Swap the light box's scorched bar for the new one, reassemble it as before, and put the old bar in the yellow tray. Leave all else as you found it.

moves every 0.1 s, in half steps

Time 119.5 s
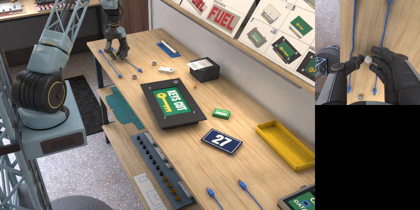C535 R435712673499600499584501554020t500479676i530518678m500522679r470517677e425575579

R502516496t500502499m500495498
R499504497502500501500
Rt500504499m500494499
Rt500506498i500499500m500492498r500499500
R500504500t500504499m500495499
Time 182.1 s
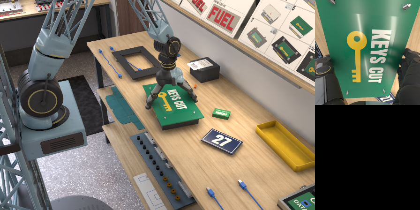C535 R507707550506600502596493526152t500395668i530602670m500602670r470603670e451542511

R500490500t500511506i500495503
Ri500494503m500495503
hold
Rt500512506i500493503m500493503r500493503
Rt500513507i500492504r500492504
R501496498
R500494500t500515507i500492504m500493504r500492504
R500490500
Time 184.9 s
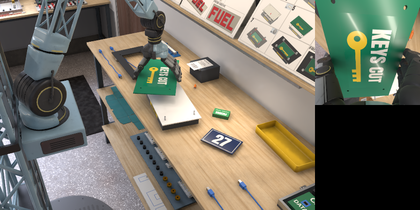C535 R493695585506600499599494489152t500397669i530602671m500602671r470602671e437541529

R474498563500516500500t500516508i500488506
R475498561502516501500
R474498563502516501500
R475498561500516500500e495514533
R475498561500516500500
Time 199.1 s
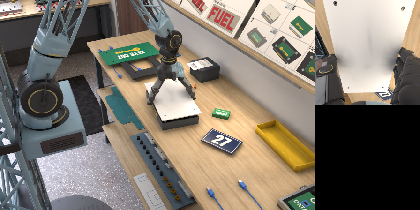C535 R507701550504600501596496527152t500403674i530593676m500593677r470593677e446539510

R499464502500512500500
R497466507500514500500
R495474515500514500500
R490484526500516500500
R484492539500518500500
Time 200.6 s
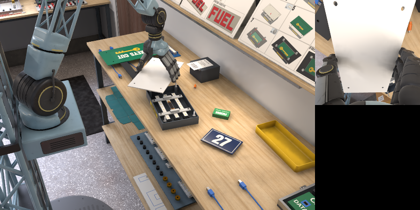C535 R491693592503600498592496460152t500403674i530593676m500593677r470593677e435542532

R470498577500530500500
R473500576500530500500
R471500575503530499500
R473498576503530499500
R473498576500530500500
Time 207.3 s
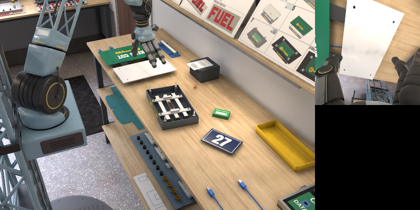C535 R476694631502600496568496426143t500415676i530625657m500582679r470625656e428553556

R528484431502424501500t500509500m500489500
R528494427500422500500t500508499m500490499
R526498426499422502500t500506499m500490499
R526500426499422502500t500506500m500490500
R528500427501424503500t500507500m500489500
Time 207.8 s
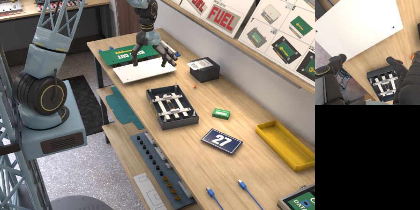C535 R483692614503600499599497485118t500426676i530625657m500567678r470625656e436546539

R528500427501424503500t500508500m500488500
R529498430499426502500t500509500m500488500
R527498429500426500500t500509500m500489500
R527500429499426502500t500509500m500489500
R527500429499426502500t500509500m500488500
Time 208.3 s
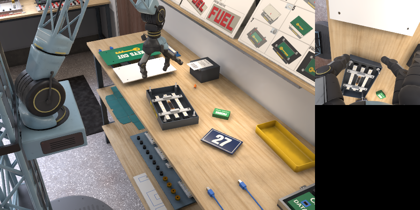C535 R492692592502600501580498560088t500438676i530625657m500549678r470625656e444542523

R528500431499426502500t500509500m500488500
R527500429497426501500t500509500m500488500e526496440
R527500429497426501500t500509500m500488500
R527500429499424502500t500510500m500488500
R526500431500424500500t500511500m500489500
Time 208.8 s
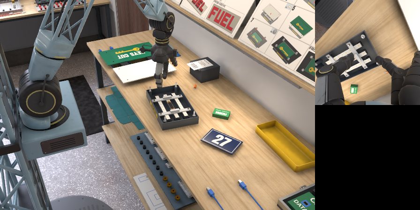C535 R498692575500600501528499596061t500449676i530625657m500533678r470625656e450541507

R526508437498430499500t500512500m500495500
R516524457497440501500t500512500m500495500
R509530480497458501500t500512500
R503518493500480500500t500512500m500498500
Rt500502499m500497499
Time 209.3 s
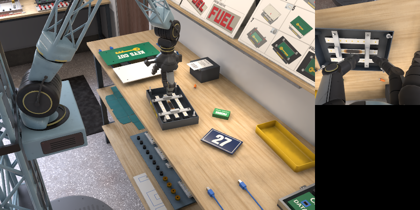C535 R503697564500600500474500596034t500466676i530625657m500524678r470625656e456543500

Rt500510497i500497503m500484495r500497502
Rt500503500i500499500m500501500r500499500
Rt500504500m500504501
R500500500t500503501i500501499
Rt500505499i500502498m500492498r500499501
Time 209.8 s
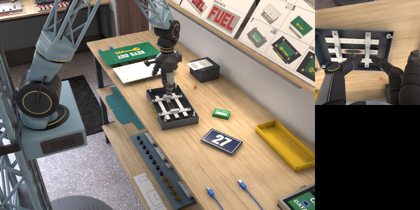C535 R503697564500600500474500597027t500472675i530620661m500523678r470624657e456543500

Rt500500501i500505496m500501500r500501500
Rt500501501i500505496
Rt500500501
Ri500502498m500503501
hold
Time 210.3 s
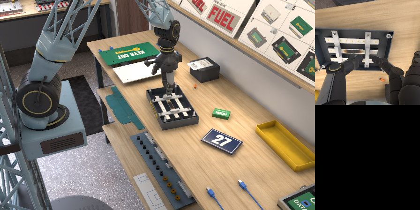C535 R503697564500600500474500597026t500474676i530624657m500524678r470625657e456543500

hold
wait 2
R498524499
R498546499
R500550500
R500536500
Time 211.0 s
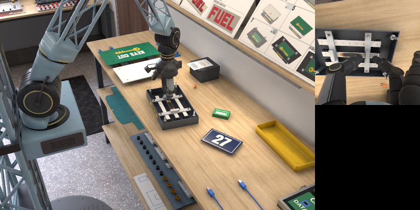C535 R503705564499600500474500597026t500474676i530624657m500524678r470625657e461546503

R498518499
R500506500
hold
R500500500498498499500t500503500m500498500
Rt500506500m500495500
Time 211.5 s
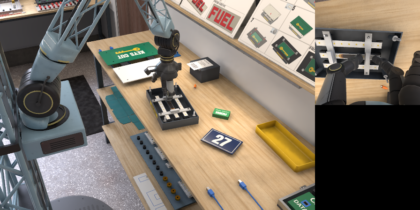C535 R503707564500600499473501596024t500475676i530624657m500523678r470625657e462547504

R500498500500500500500
Rt500506500m500495500
Rt500506500m500495500
Rt500506500m500495500
Rm500495500
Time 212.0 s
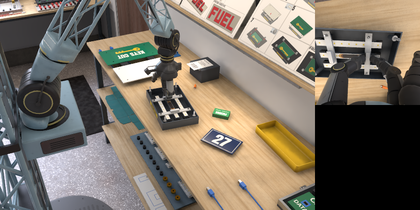C535 R503707563500600500473500596010t500483676i530624657m500516678r470625657e462547504

Rt500503498m500496498r500499501
Rt500507496i500495505m500489495r500496503
Rt500511495i500493506m500484492r500492507
Ri500493506m500484493r500492506
Ri500492506r500492506
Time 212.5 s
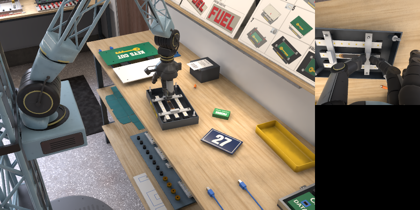C535 R503707563500600500473500596007t500485675i530618663m500514677r470617664e462547504

Ri500492506r500492506
Ri500492506r500492505
Ri500492505r500492505
Ri500492505r500492505
R500498500r500492505
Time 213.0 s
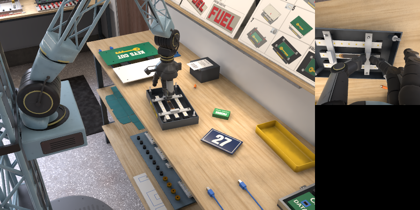C535 R503707563500600500473500596007t500485675i530606671m500514677r470606671e462547504

R500494500i500494503r500492505
R500488500
R500480500i500496502
R500462500i500495502r500499500
R498448504500498500500
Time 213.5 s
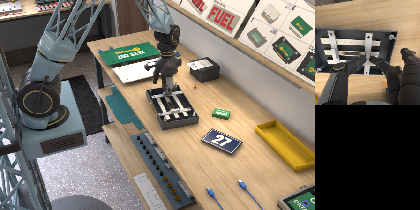C535 R503700564500600500473500596007t500485675i530598675m500514677r470598675e459545502

R491452518500496500500
R483464541i500497501r500498501
R475482568499496502500
R466494590500494500500
R460500603500494500500
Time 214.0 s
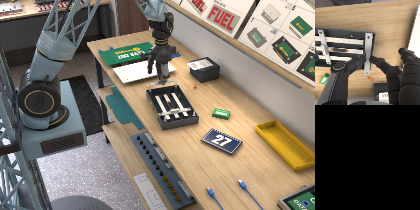C535 R496694580500600500469500595007t500485675i530595676m500514677r470596676e455543507

R458500606500496500500
R459500605500496500500
R459500605502494501500
R459500605502494501500
R459500605e509528560
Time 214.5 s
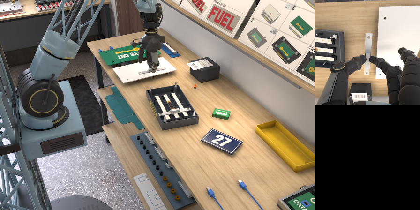C535 R485694609500600499465501594007t500485675i530595676m500514677r470596676e457549523

R458500606500494500500e507530561
R459500605e503532563
R459500605503494499500
R461502601503494499500
R467510584
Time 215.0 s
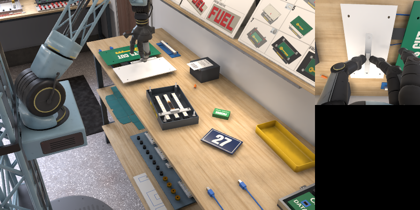C535 R475694634500600499460501592007t500485675i530595676m500514677r470596676e457559541

R474522563502496501500
R486536533
R495546511
R499532502501498498500
hold
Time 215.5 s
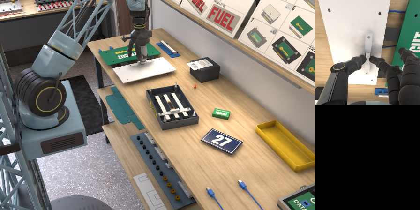C535 R471703644500600499458501591007t500485675i530595676m500514677r470596676e458566551

hold
hold
R501508498
R499516497
R499518497502500501500
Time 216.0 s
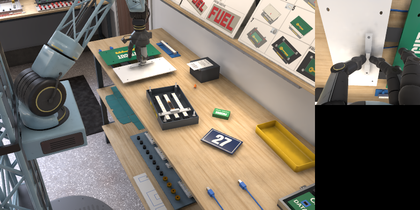C535 R471705643500600500458500591007t500485675i530595676m500514677r470596676e458566551

R499516497503500499500
hold
hold
R500500500
hold
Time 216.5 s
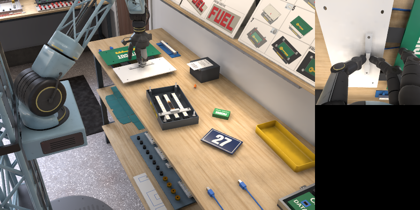C535 R471707643501600501458500591007t500485675i530595676m500514677r470596676e459567551

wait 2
Rt500505498m500492497
Rt500499500m500499500
Rm500501500
Rt500499500
Rt500499500m500501500
Rt500499500
Rt500495500i500502499m500505500r500502499
Rt500493500i500515492m500506500r500515492
Rt500492500i500520489m500505500r500517490
Rt500493500i500517490m500502500r500516490
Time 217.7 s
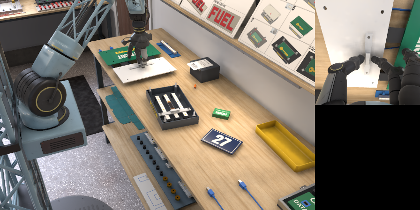C535 R471707643501600501458500591019t500479675i530602672m500521678r470604672e459567551

R500486500t500492500i500514490m500502500r500511492
R500458500i500511491r500511491
R502438492500502500500t500499500i500509493r500509492
R507434481t500502500
R516452457499504502500i500503498r500504497
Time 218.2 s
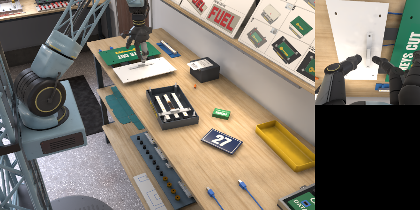C535 R471696641501600501459500591028t500472675i530623658m500523678r470623658e456561546

R527476424499504502500
R537494398500504500500
R541498385498504499500
R543500381497504501500e503466424
R543500381499506502500e504470422
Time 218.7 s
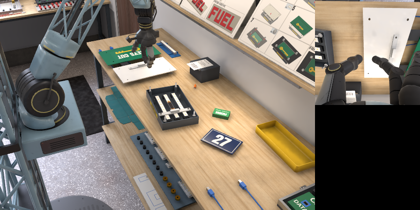C535 R481693615501600501462500593027t500474675i530625657m500523678r470625657e456550528

R544500379499506502500
R542500378497506501500
R543500381
R543500381498504499500
R544500379500506500500
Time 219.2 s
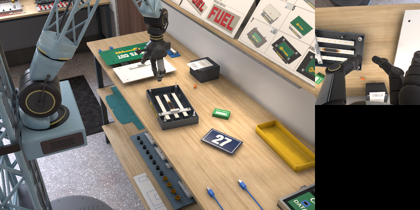C535 R494693582501600501467500594027t500474675i530624657m500523678r470625657e454543508

R542500378499506502500
R544500379497504501500
R543500381497504501500
R541500385498506499500
R539502390
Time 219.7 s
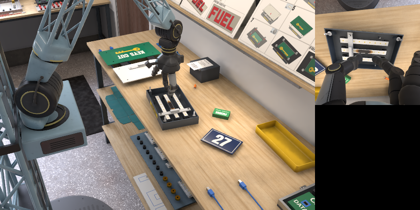C535 R506693550500600501471499596027t500474675i530624657m500523678r470625657e451539492

R531510415498504499500
R520526449
R508528479
R501516494
hold
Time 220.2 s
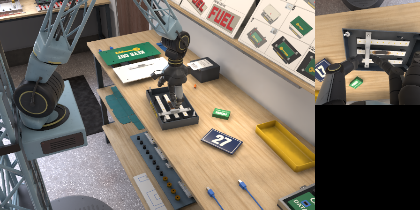C535 R510697537500600500473500596027t500474675i530624657m500523678r470625657e453540487

hold
hold
hold
hold
R502500501
hold
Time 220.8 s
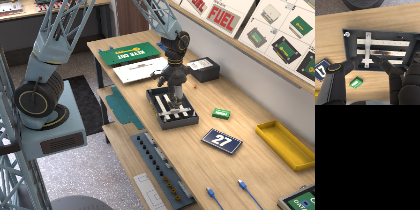C535 R510697537500600500473500596027t500474675i530624657m500523678r470625657e453540487

hold
hold
R499524502502502501500
R499546502
R502550501
R501536498
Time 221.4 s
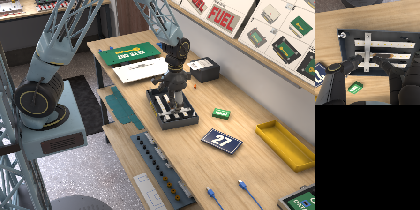C535 R510704537499600500474500596027t500474675i530624657m500523678r470625657e459543489

R498518499
hold
R500500500t500501501
Rm500499501
Rt500504500m500496500
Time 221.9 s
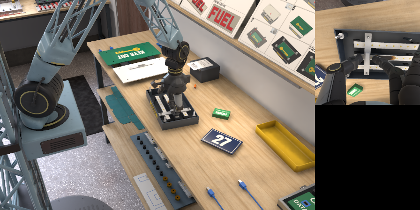C535 R510707537500600500474500596026t500474676i530624657m500523678r470625657e461544490

Rt500505500
Rt500505500m500495500
Rt500505500m500495500
Rt500505500
Rt500505500m500495500
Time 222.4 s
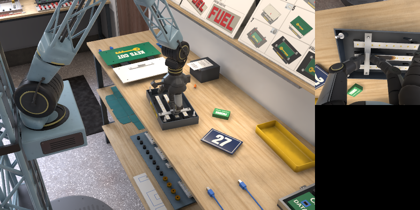C535 R510707537500600500474500596013t500480676i530624657m500516678r470625657e461544490

Rt500505500m500496500
Rt500501500m500498500
Rt500505498i500498501m500492497r500498501
Rt500508496i500494505m500486493r500494505
Rt500511495i500493506m500483492r500493506
Ri500492506r500492506
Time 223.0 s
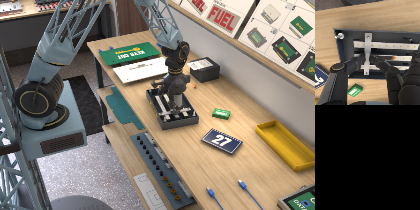C535 R510707537500600500474500596007t500483675i530620661m500513677r470620661e461544490

Ri500492506r500492506
Ri500492506r500492506
Ri500492505r500492505
Ri500492505r500492505
Ri500492505r500492505
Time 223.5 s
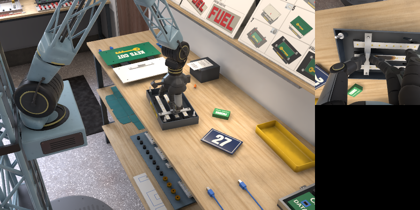C535 R510707537500600500474500596007t500483675i530607670m500513677r470608670e461544490

R500496500i500492505r500492505
R500494500i500492504r500492504
R500488500
R500480500
R500464500500498500500i500496501r500496502
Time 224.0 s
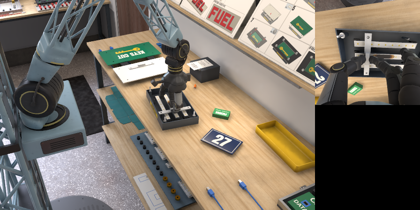C535 R510705537500600501474499596007t500483675i530598675m500513677r470598675e459543489

R498450504
R493450519500498500500
R487462536499498502500
R478480565499496502500e497498521
R470494587500496500500e508506535
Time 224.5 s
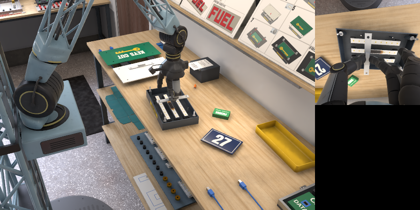C535 R507694545500600500471500596007t500483675i530594676m500513677r470594677e452539490

R465500601500496500500
R464500605500494500500
R464500605500494500500
R465500605500496500500
R464500605502496501500
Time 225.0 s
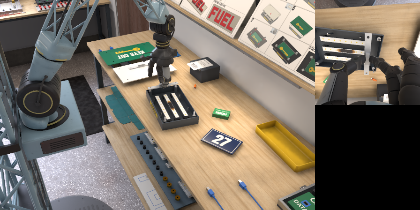C535 R498694573500600499467501594007t500483675i530594676m500513677r470594677e455542504

R465500605502494501500
R465500603
R465500603500496500500
R464498605502494501500
R464498605503494499500
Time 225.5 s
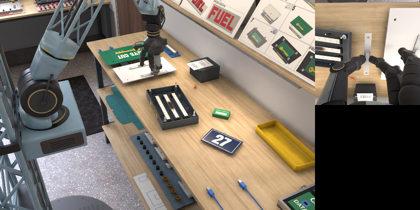C535 R488694602499600499463500593007t500483675i530594676m500513677r470594677e457548520

R465500603503496499500
R466502599500496500500
R472510582500496500500
R477522562502496501500
R488536534
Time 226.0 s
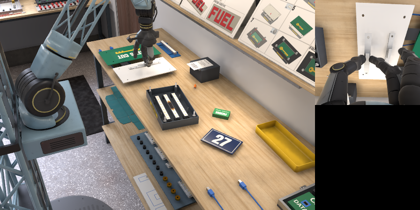C535 R479696626499600499459500591007t500483675i530594676m500513677r470594677e459557536

R497544512503498499500
R500530500
hold
hold
R500500500
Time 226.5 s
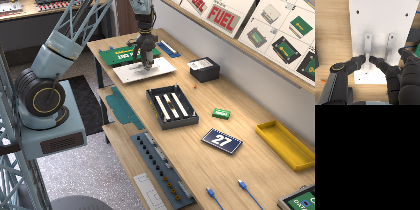C535 R478703627500600500459500591006t500483675i530594676m500513677r470594677e460559540

hold
R500500500
R501504498
R500512500
R500516500e509512504
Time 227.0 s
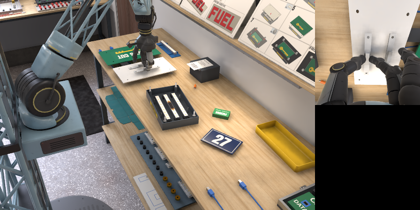C535 R479703627500600500459500591006t500483675i530594676m500513677r470594677e460560540

R498518499e511512505
R499514497
R498506499500498500500
R500500500
hold
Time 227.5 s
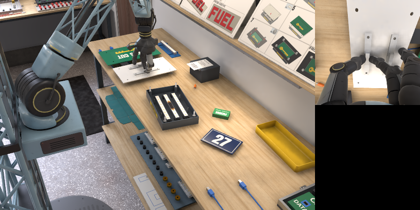C535 R478707627500600500458500591006t500484675i530594676m500513677r470594677e462562541

hold
Rt500505498m500492497
Rt500499500m500499500
Rm500501500
Rt500499500
Rt500499500m500501500
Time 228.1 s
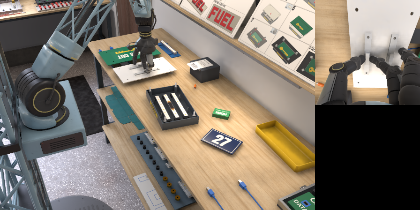C535 R478707627500600500458500591010t500482675i530594676m500515678r470594677e462562541

Rt500499500i500502499m500501500r500502499
Rt500495500i500504498m500505500r500504498
Rt500494500
Rt500495500
Rm500501500
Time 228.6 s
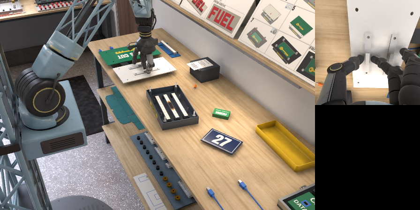C535 R478707627500600500458500591018t500478675i530597674m500519678r470598675e462562541

R501486498500502500500
R501462498501502498500
R501444494504504497500t500501500i500510495m500501500r500511494
R502442486506506496500i500518490r500517490
R513458464506506496500r500516490
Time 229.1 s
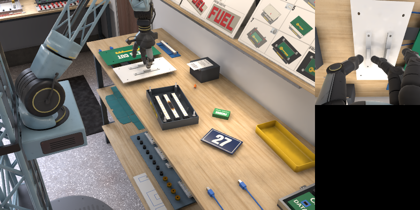C535 R479697626502600503461498592021t500477675i530606670m500520678r470607670e458555535

R526478437507508494500t500500501i500516489m500501500r500515489
R535494413510510494500i500511492r500511491
R541498395512512493500i500508493r500509493
R542500387512512493500
R542500387511512492500i500501499
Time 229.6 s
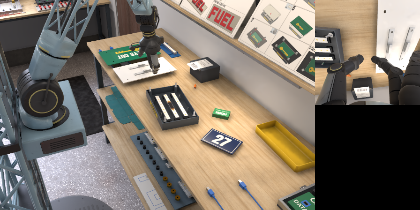C535 R489694602509599512469491595022t500476676i530621660m500521678r470624657e451544517

R543500390509514491500i500505496
R543500390510514489500i500505496
R544500388511512490500
R542502387511512490500
R542502389509512491500
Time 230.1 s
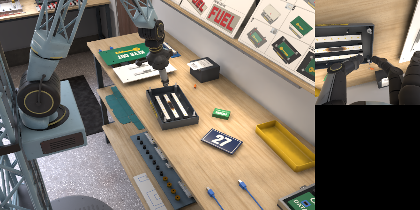C535 R501694572519596521480483596022t500476676i530624658m500521678r470624657e444536501

R541500395507512490500
R537500407507512490500
R527500429506508492500
R516500457503504495500
R507500481501502498500
